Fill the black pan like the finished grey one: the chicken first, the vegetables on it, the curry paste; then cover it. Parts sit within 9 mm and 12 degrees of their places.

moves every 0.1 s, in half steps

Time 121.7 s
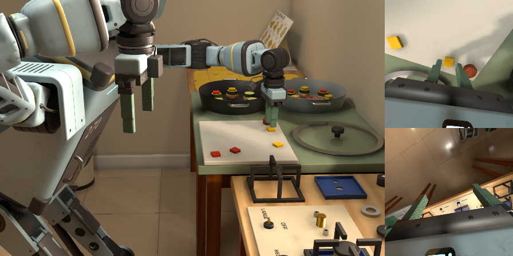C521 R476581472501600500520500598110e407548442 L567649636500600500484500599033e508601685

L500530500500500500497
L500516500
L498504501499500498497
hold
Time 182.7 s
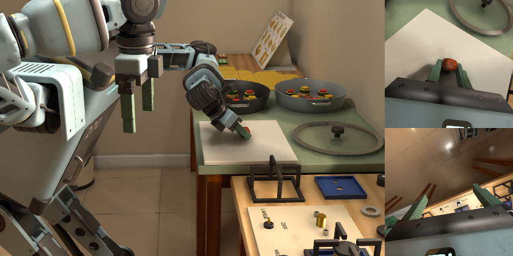C521 R476581472501600500520500598110e407548442 L545650620566570527538500408034e510601681

L499490498493500515500
L498492501490500524500
L498494501486500532500
L497496500483500535500
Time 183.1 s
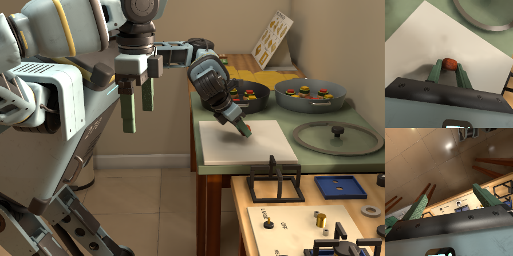C521 R476581472501600500520500598110e407548442 L544649620553582522538500408034e508599684

L497498500483500535500
L498498497486500535500
L499498498486500535500
L499500498486500535500
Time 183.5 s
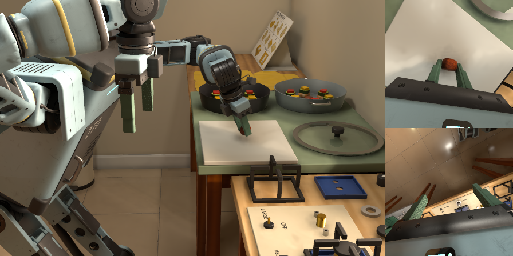C521 R476581472501600500520500598110e407548442 L544648619533593514538500408034e507597687

L497500500486500535500e496492508
L497500500485500533500
L497500500485500533500
L497500500486500535500
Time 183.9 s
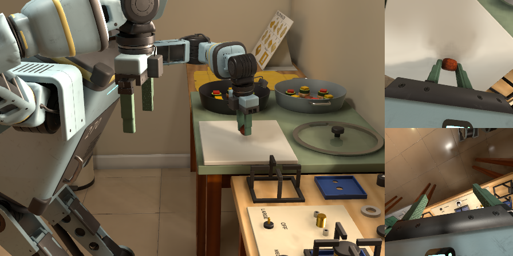C521 R476581472501600500520500598110e407548442 L543648619504600502538500408034e506596687

L499500498486500535500
L499502498486500535500
L497502500486500535500
L497502500486500535500
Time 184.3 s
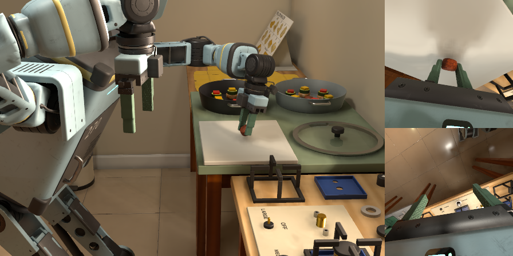C521 R476581472501600500520500598110e407548442 L543648619478597491538500408034e508599685

L499502498485500533500
L499502498485500533500
L497502500486500535500
L497506500486500535500
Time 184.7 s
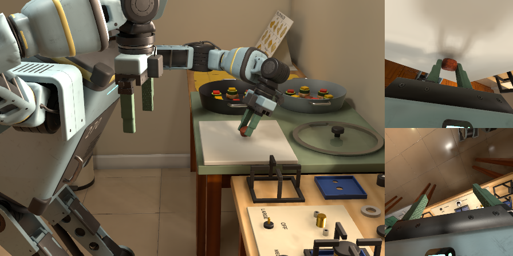C521 R476581472501600500520500598110e407548442 L542649619453586481538500408034e510602681

L500504500485500533500
L500506500488500528500
L500506500493500520500e509506481
L497506500
